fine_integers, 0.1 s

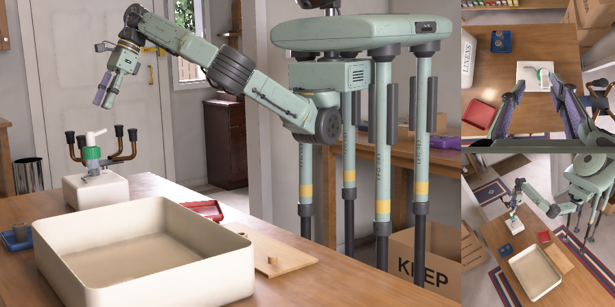R 672 -372 278, 47 -12 -88, -23 -97 0, 48. Base. Camera 1446 932 426, -67 -71 -20, -72 69 -5
67199,-37249,27762,29641,-3466,7579,4768,0,0,0

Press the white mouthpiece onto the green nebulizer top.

65887,-36110,28700,29687,-3465,7420,6974,6,-1,0
